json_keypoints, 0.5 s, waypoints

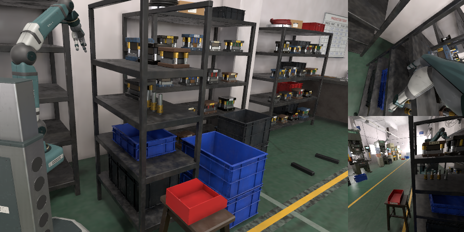R 411 -73 1247, -8 -24 -97, 98 13 -11, 72, tips 15 -12 123, 16 105 124, 6 44 74. Camera -918 -824 1307, 95 15 -28, 17 -98 5
{"arm": {"points": [420.9, -44.7, 1363.4, 366.2, -79.0, 1252.4, 456.6, -67.1, 1242.0], "thumb": [15.2, -12.3, 123.0], "index": [15.6, 105.3, 123.8], "middle": [6.3, 43.7, 74.2]}}

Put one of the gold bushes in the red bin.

{"arm": {"points": [421.3, -45.2, 1268.4, 366.3, -79.5, 1157.4, 457.0, -67.4, 1147.0], "thumb": [15.0, -12.0, 123.1], "index": [15.9, 105.6, 124.2], "middle": [6.1, 44.0, 74.4]}}
